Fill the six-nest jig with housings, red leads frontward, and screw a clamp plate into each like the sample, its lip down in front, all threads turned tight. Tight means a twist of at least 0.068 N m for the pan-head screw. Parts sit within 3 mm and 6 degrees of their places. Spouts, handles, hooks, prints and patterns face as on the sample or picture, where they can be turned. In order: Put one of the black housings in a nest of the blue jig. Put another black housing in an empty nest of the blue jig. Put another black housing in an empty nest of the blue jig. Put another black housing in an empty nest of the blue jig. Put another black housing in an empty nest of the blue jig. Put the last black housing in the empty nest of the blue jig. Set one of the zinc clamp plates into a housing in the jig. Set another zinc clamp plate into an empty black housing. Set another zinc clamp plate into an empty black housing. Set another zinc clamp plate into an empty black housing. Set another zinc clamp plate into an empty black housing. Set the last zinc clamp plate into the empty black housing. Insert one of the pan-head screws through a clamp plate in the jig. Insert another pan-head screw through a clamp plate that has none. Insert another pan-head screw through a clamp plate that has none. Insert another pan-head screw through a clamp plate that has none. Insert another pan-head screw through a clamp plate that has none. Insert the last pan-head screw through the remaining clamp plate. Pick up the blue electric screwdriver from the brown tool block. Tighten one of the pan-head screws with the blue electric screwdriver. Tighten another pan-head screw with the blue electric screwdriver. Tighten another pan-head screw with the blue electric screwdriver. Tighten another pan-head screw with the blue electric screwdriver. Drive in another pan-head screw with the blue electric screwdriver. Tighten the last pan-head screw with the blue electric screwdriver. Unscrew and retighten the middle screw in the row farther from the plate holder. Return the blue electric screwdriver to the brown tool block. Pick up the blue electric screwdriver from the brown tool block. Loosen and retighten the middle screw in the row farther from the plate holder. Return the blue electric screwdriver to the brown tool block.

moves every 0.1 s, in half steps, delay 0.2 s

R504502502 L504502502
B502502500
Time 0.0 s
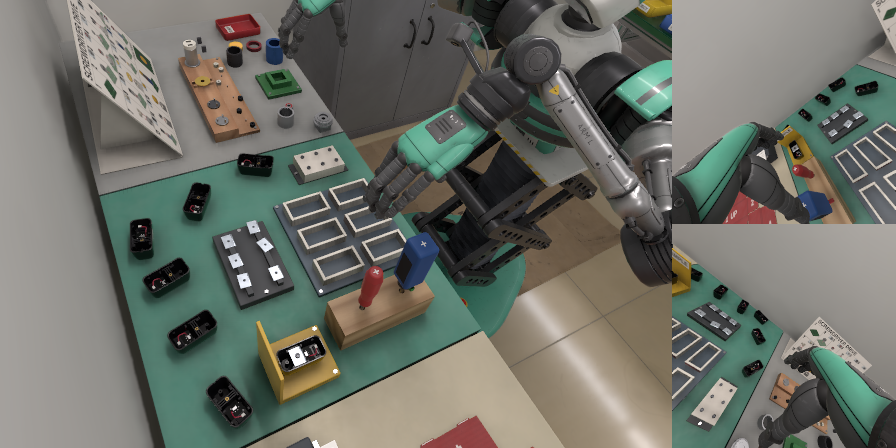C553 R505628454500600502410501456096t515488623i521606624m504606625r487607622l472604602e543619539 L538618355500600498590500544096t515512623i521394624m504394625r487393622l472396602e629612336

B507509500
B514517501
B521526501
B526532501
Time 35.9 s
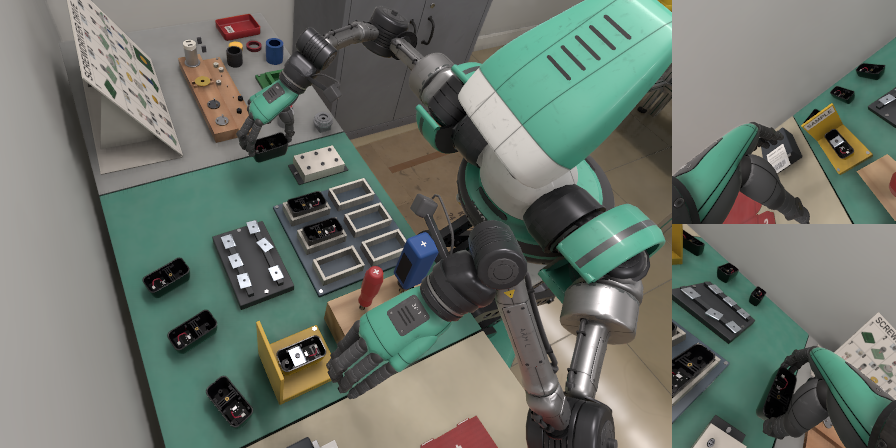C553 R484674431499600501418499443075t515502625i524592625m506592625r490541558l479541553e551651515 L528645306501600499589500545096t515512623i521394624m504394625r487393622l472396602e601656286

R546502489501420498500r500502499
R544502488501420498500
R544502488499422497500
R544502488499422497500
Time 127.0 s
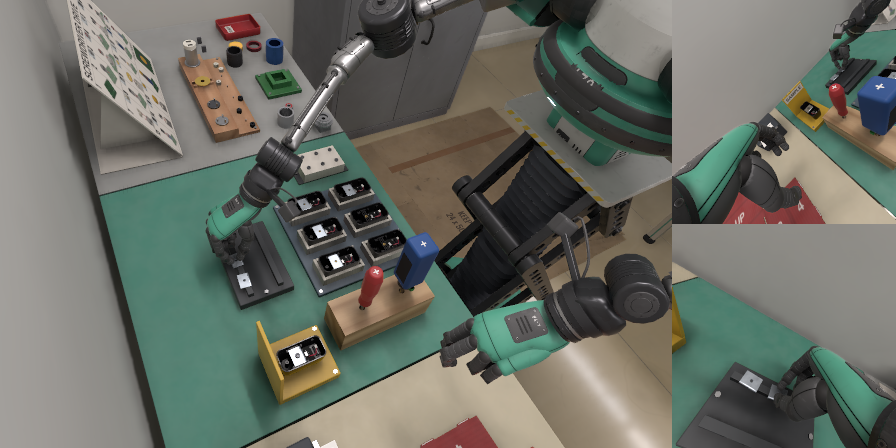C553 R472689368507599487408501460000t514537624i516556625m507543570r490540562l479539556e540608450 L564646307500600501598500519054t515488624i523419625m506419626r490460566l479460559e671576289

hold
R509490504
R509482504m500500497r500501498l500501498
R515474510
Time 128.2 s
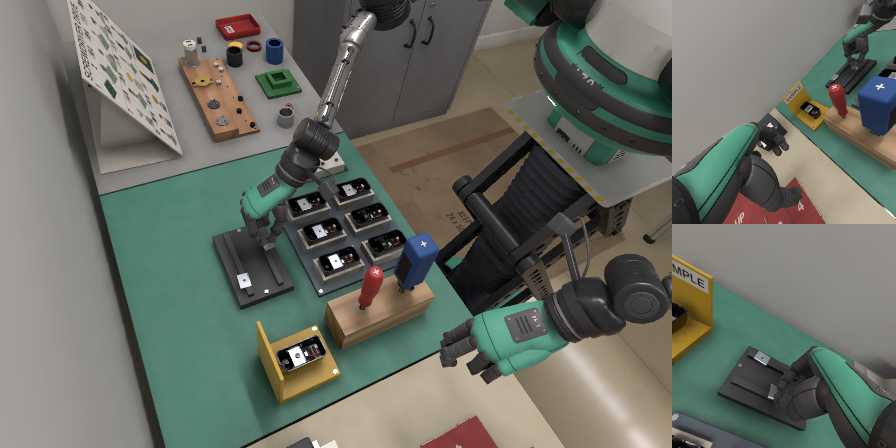C553 R489682376506599486408500461000t515537624i517556625m507545563r490542556l478542551e539606471 L564646307500600501598500519054t515488624i523419625m506419626r490460566l479460559e671576289

R602496547e516500545
R602496547499502497500e517500542
R599494548
R597494547
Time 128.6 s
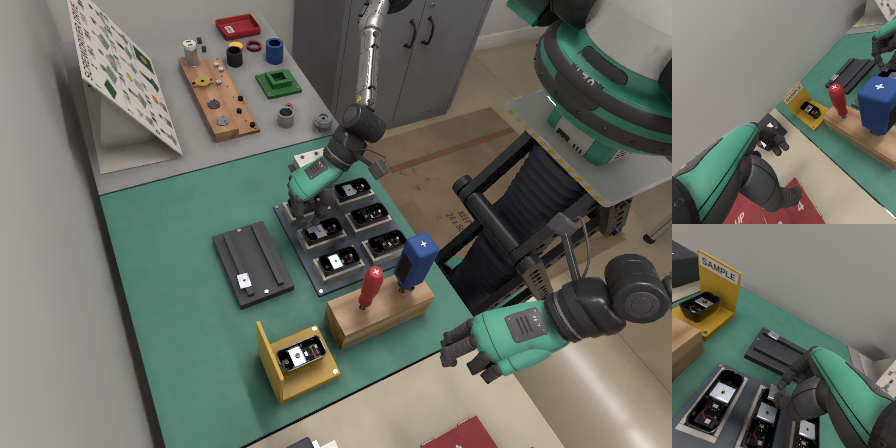C553 R510680386506599484408499461000t515537624i517556625m507545562r490543556l478542551e543605486 L564646307500600501598500519054t515488624i523419625m506419626r490460566l479460559e671576289

R593498543
R575502534499500497500
R556506527
R532514516
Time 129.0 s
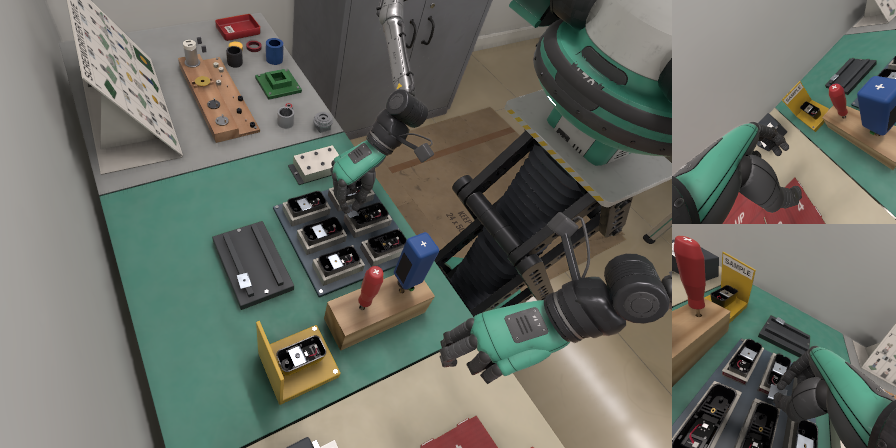C553 R530678396506598483407499462000t515537624i517556625m507545562r490543556l478542551e548605497 L564646307500600501598500519054t515488624i523419625m506419626r490460566l479460559e671576289

R514522507
R505518503
hold
hold
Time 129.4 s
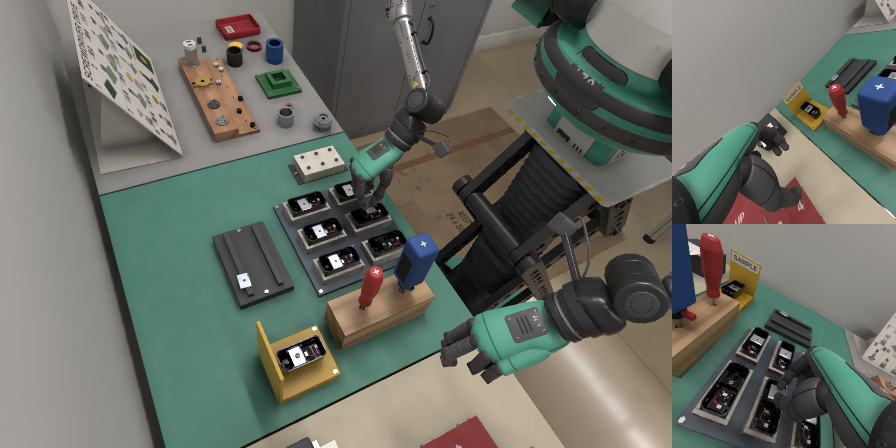C553 R538680399507598483407500462000t515537624i517556625m507545562r490543556l478542551e551606500 L564646307500600501598500519054t515488624i523419625m506419626r490460566l479460559e671576289

R502502501
hold
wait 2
R502510501502504501500e487504480
R502518501503508504500
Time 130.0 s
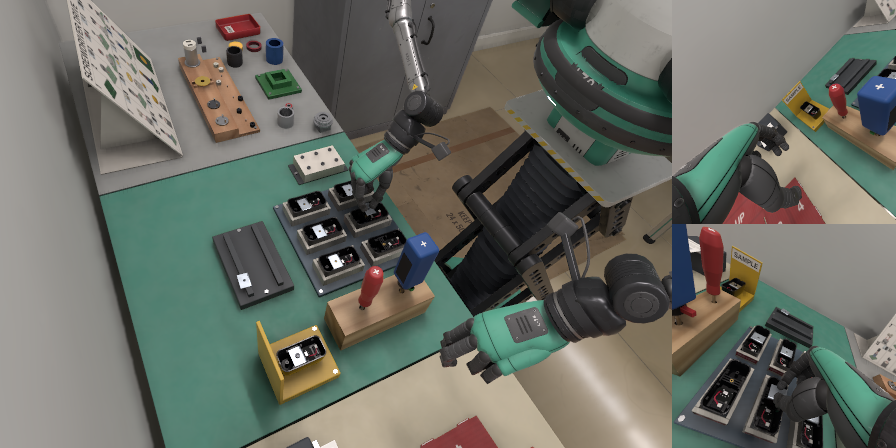C553 R537681399507598483407500462000t515537624i517556625m507545562r490543556l478542551e551606499 L564646307500600501598500519054t515488624i523419625m506419626r490460566l479460559e671576289

R502522501
R504524502502502501500
R504522502
R504516502
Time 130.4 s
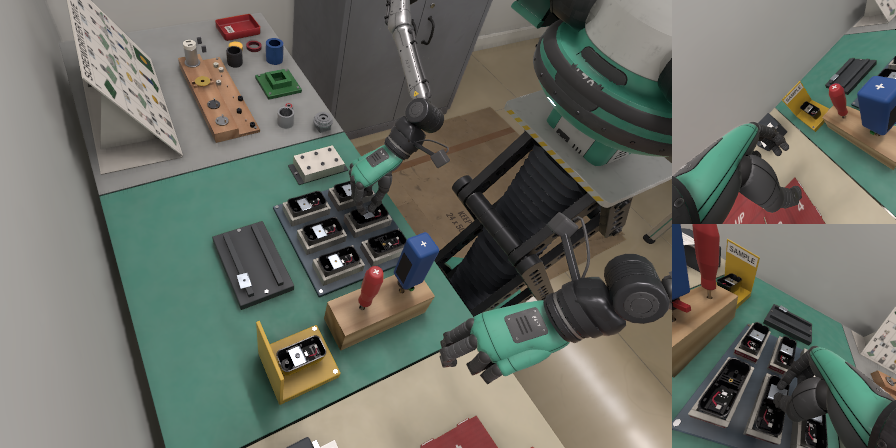C553 R537684399505599484406500466000t515537624i517556625m507545562r490543556l478542551e550608497 L564646307500600501598500519054t515488624i523419625m506419626r490460566l479460559e671576289

R504510502
R506506501
R505504503
hold
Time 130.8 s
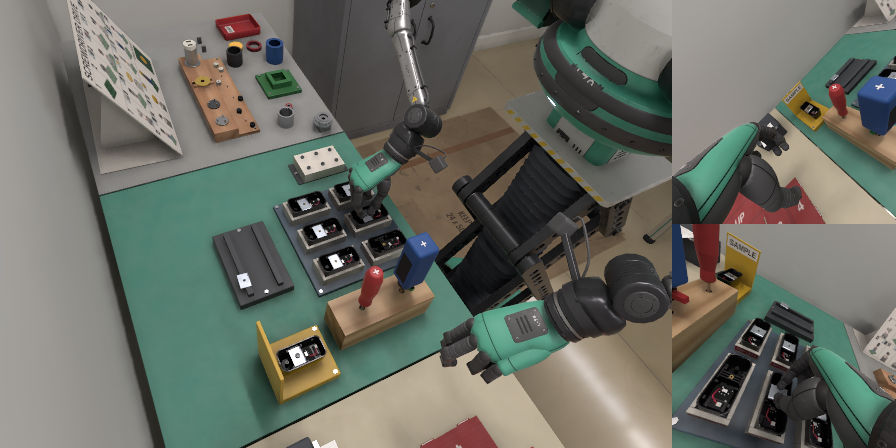C553 R537687399505599484406500466000t515537624i517556625m507545562r490543556l478542551e550609496 L564646307500600501598500519054t515488624i523419625m506419626r490460566l479460559e671576289

R503502504
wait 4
R504504502
hold
hold
Rt501510497i501491497m500499501r500500501l500500501
Rt501504499i500496499m500498504r500498503l500500503
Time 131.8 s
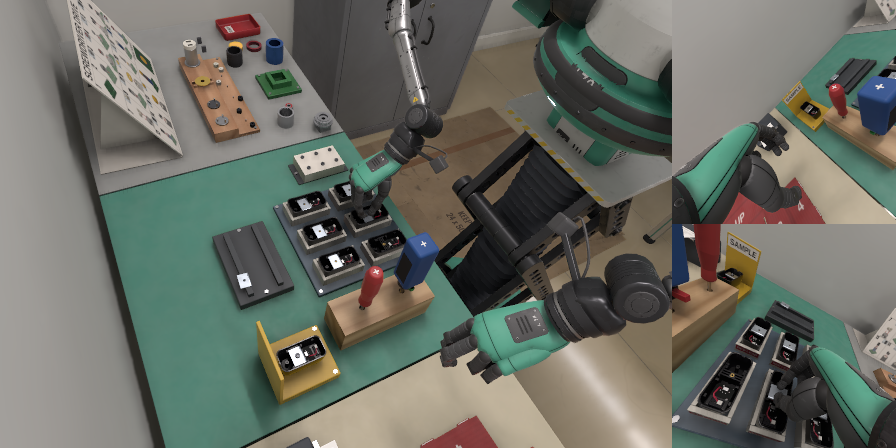C553 R538687399505599484406500466000t515537624i517556625m507545562r490543556l478542551e550609497 L564646307500600501598500519054t515488624i523419625m506419626r490460566l479460559e671576289

Rt500498500i499502500m499500506r500497505l501498506
Rt500496500i499504500m499499507r500498509l501497507
Ri499505500r500499507
Rt500495501m500500502
R502496501m500500502r500500502l500500502
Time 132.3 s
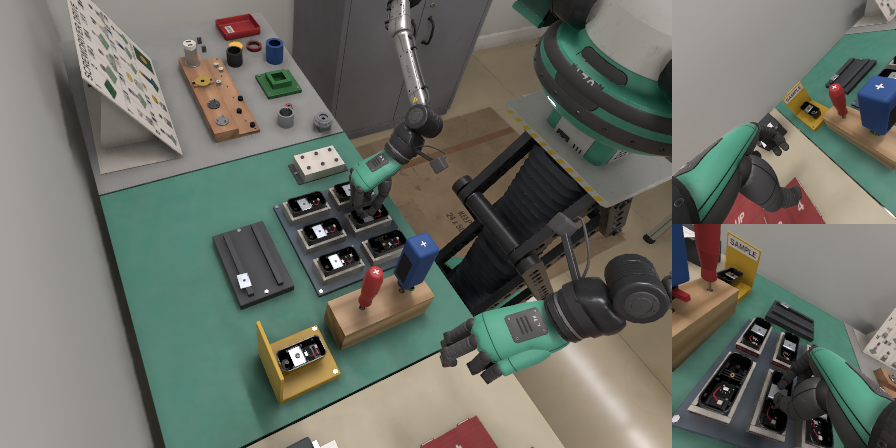C553 R538687399505599484406500466000t515536624i516557625m506544568r490540561l479540556e550609497 L564646307500600501598500519054t515488624i523419625m506419626r490460566l479460559e671576289

R504486502t501497501i500501500m500500502l500500501
R496476498t501500500m500500502
R486472491t500501500i500499500m500500502
R470476479500502500500m500500502
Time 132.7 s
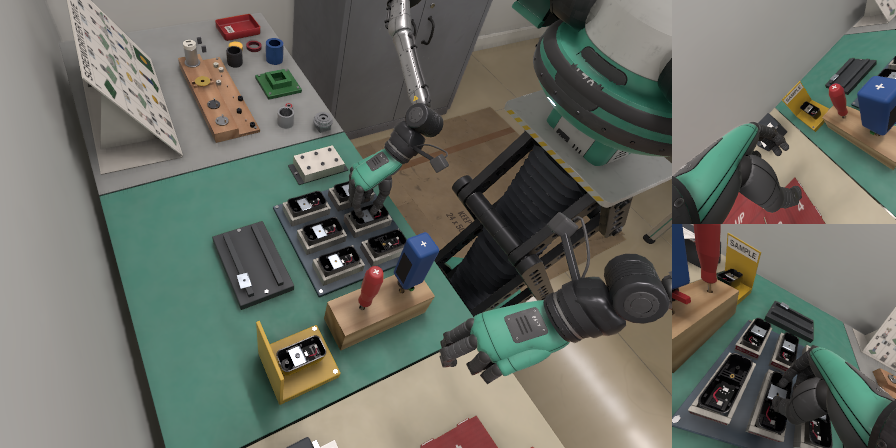C553 R538686399505599484406500466006t515532625i515561625m506544572r490540566l479539560e550609497 L564646307500600501598500519054t515488624i523419625m506419626r490460566l479460559e671576289

R452488466
R435500455e470502443
R422502446500502500500e466502432
R417502442e470506425
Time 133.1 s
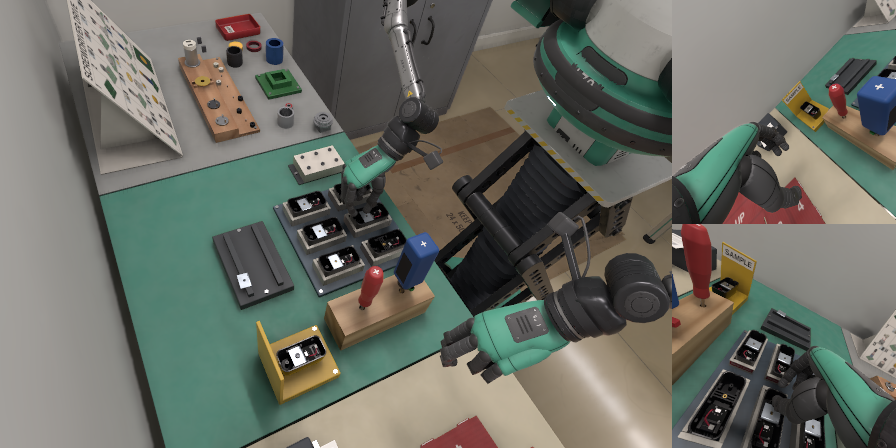C553 R531681395505599484406500466005t515532625i516560625m506544574r490540566l479539560e548608494 L564646307500600501598500519054t515488624i523419625m506419626r490460566l479460559e671576289

R415502441502502501500e473508422
R414502443501504503500e476506417
R416502444
R416502444
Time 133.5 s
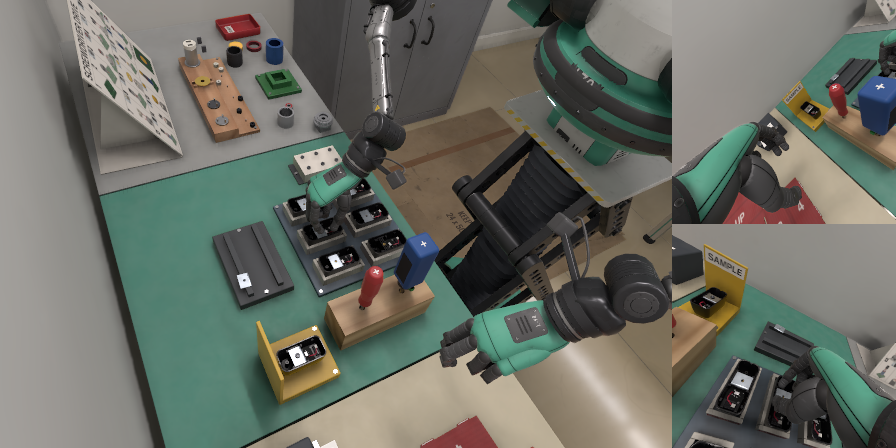C553 R513682382506599485405501467004t515533625i516560625m506544574r490540566l479539560e542608481 L564646307500600501598500519054t515488624i523419625m506419626r490460566l479460559e671576289

R417502442500502500500
R419504443502504501500
R422502446e500496386
R435504455e506494392
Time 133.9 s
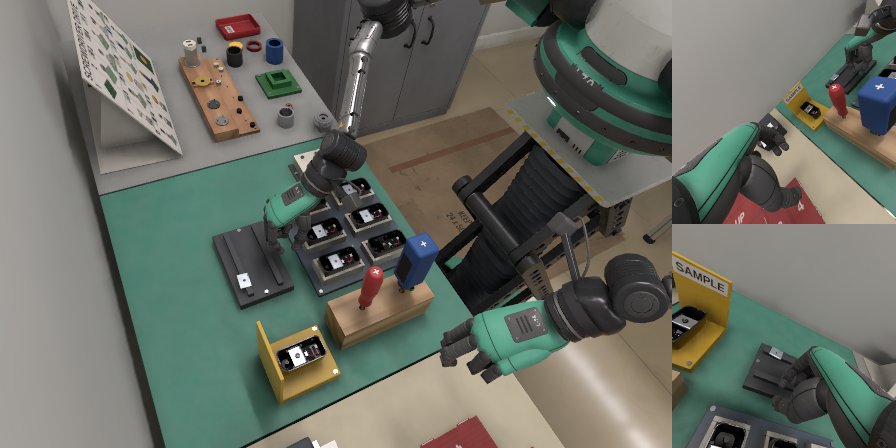C553 R495683369506599486405501469004t515533625i516560625m506544574r490540566l479539560e539609465 L564646307500600501598500519054t515488624i523419625m506419626r490460566l479460559e671576289

R450504467499502502500
R469512481
R489518495
R503518504
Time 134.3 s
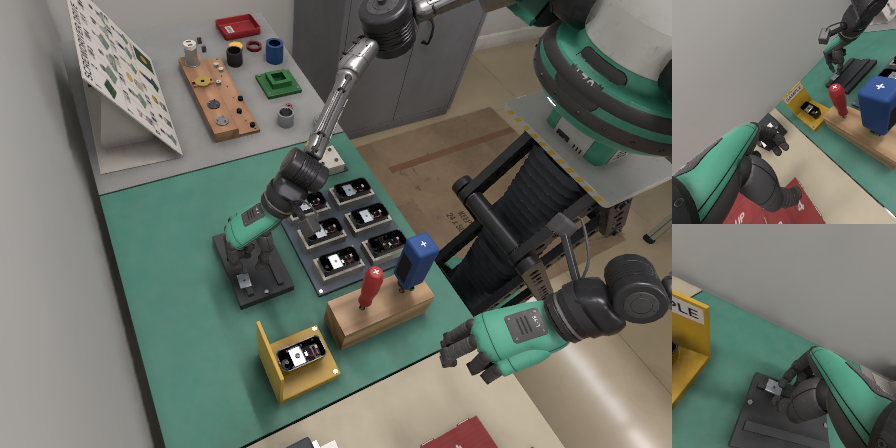C553 R480683359506599486404501471004t515533625i516560625m506544574r490540566l479539560e540608447 L564646307500600501598500519054t515488624i523419625m506419626r490460566l479460559e671576289

R506510505
hold
hold
hold
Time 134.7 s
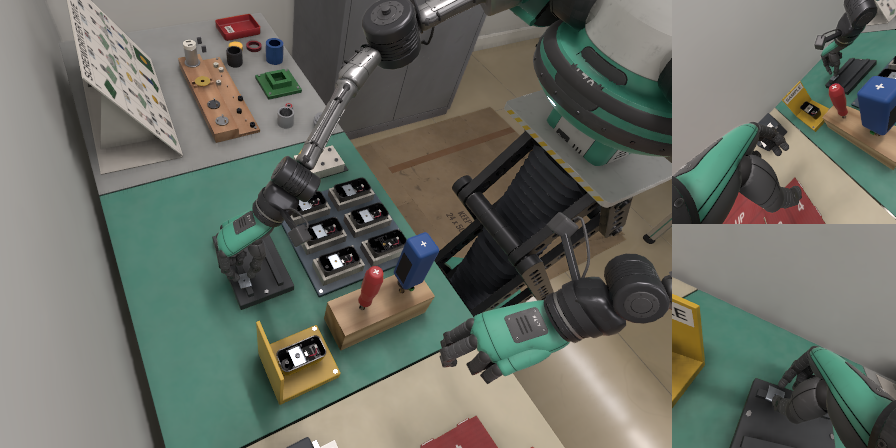C553 R477687357505599486404501471004t515533625i516560625m506544574r490540566l479539560e541609443 L564646307500600501598500519054t515488624i523419625m506419626r490460566l479460559e671576289

hold
R506506505502500501500
R507512504502498501500
R509512504
R508510506
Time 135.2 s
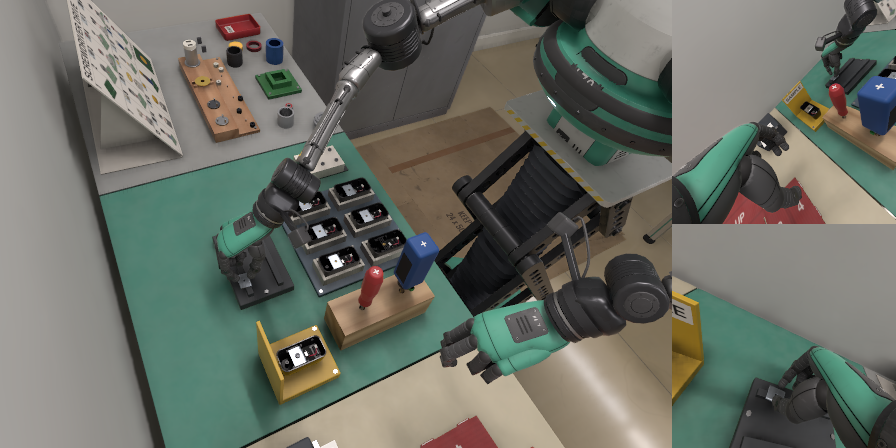C553 R477688357505599487404500471004t515533625i516560625m506544574r490540566l479539560e542609443 L564646307500600501598500519054t515488624i523419625m506419626r490460566l479460559e671576289

hold
hold
hold
Rt500506500i500496500
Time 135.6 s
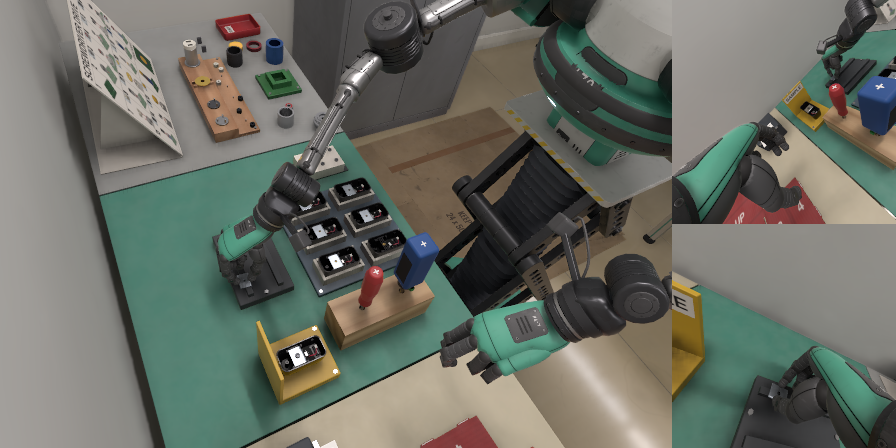C553 R477690357505599487405500470004t515533625i516560625m506544574r490540566l479539560e542610441 L564646307500600501598500519054t515488624i523419625m506419626r490460566l479460559e671576289

hold
Ri501495500
Rt500506499i501495500
Rt500506499
Rt500503499i500497499
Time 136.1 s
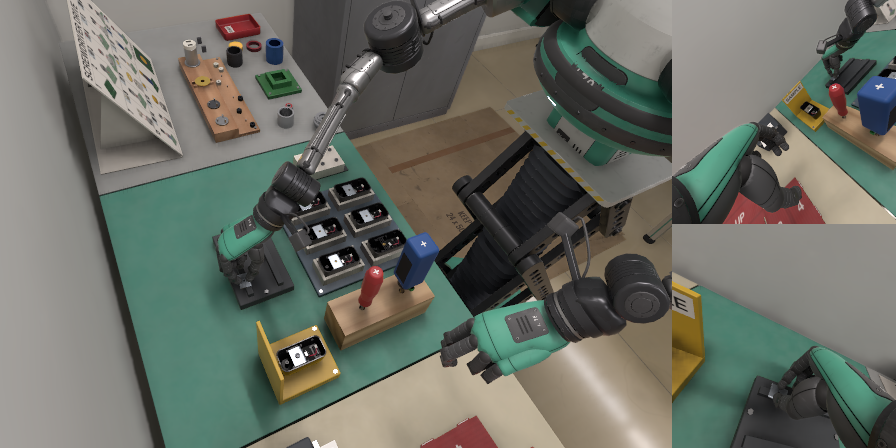C553 R477689357504599487405500470000t515537625i516557626m506544574r490540566l479539560e542610442 L564646307500600501598500519054t515488624i523419625m506419626r490460566l479460559e671576289

Rt501507497i501493497m500500499r500500499l500500499
Rt501511496i502489496m500500497r500500497l501500497
Rt501513495i502488495
Rt501513496m500500497r500500497
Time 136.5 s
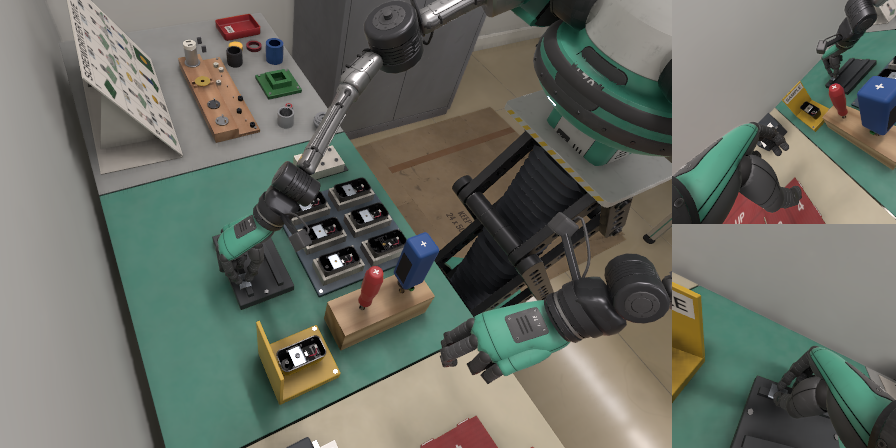C553 R477689357504599487405500470000t515537625i516556626m506544574r490540566l479539559e542610442 L564646307500600501598500519054t515488624i523419625m506419626r490460566l479460559e671576289

Rm500500497r500500497l501501497
Rm500500497
Rm500500497r500500497
R507498504m500500497r500500497l500500498
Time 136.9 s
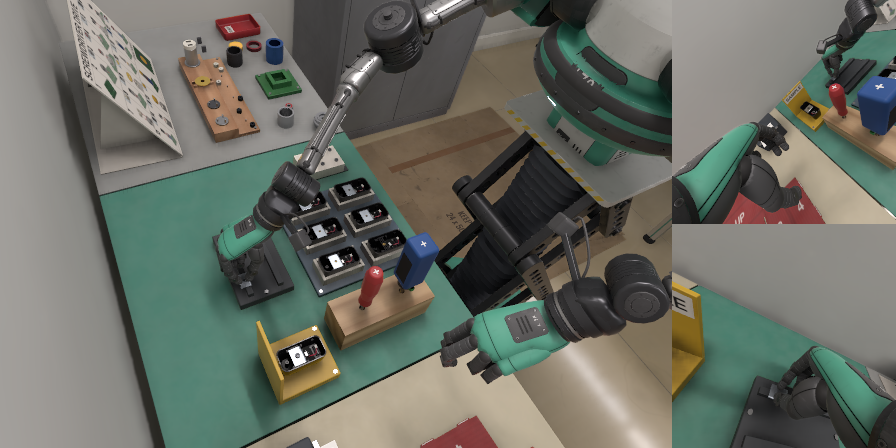C553 R477689357504599487405500470000t515537625i516556626m506544570r490540562l479539556e542610442 L564646307500600501598500519054t515488624i523419625m506419626r490460566l479460559e671576289

R507490504
R513480506m500500497r500501497l500500498
R520472510
R538474514m500500497l500501499
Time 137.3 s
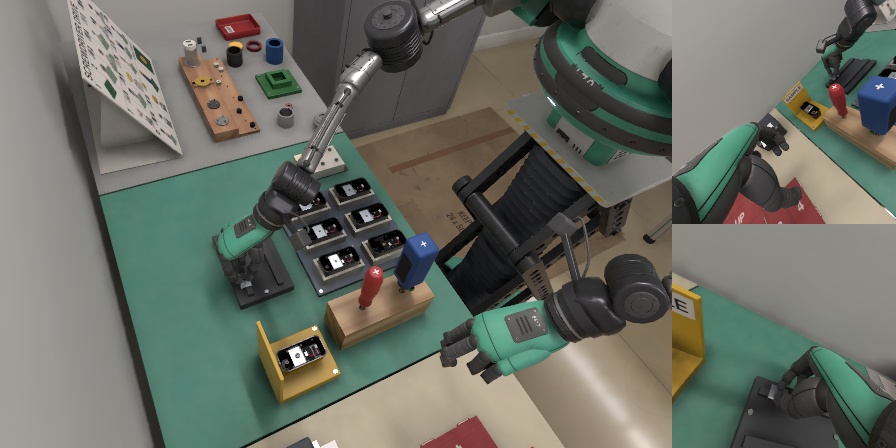C553 R477688357505599487404500470000t514537625i516556625m506544567r490540559l479540553e542610442 L564646307500600501598500519054t515488624i523419625m506419626r490460566l479460559e671576289

R555482520498498499500
R575490528m500501498r499501499l500501499e495502542
R591494533498496499500e497502547
R601494536e500504549
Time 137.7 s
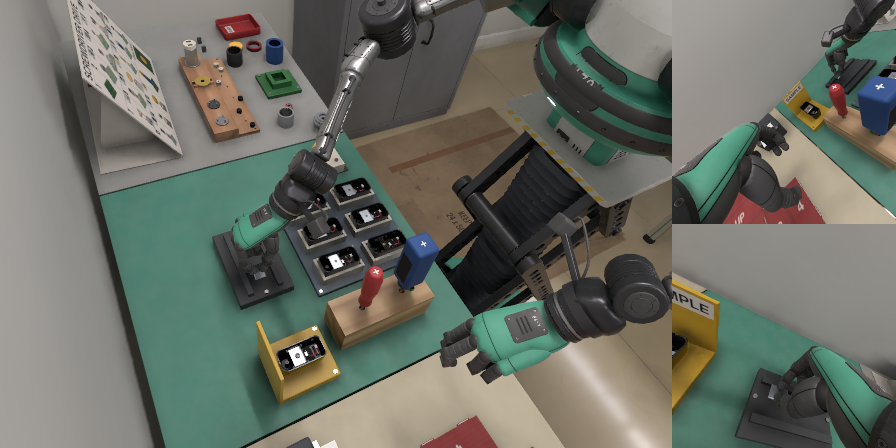C553 R486684360504599486405500470000t514537625i516556625m506544564r490541557l479541552e540609451 L564646307500600501598500519054t515488624i523419625m506419626r490460566l479460559e671576289

R604492537498496499500r500501499l500501499e504508546
R607494537e508508542
R607494537e509508536
R606494538499496497500e508506533
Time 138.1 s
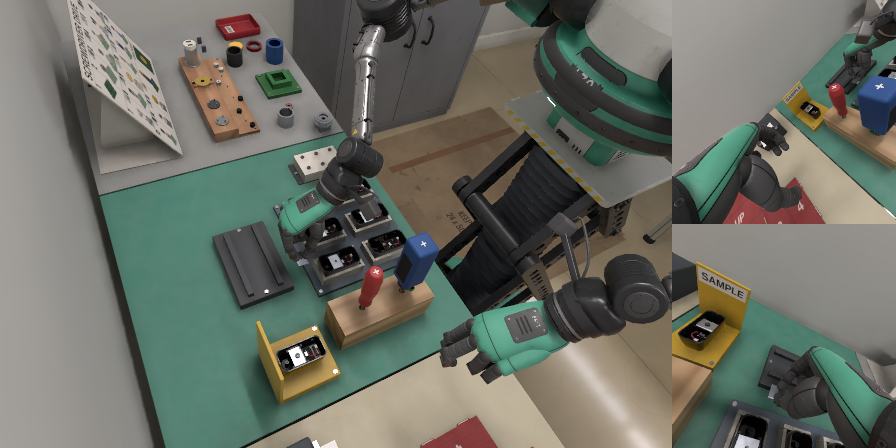C553 R506681368504599484405499468000t514537625i516556625m506545563r490542556l478542551e539609465 L564646307500600501598500519054t515488624i523419625m506419626r490460566l479460559e671577289

R606494538e509508531
R602494537500496500500e512510526
R599494535500496500500e511510519
R587498531e509508513
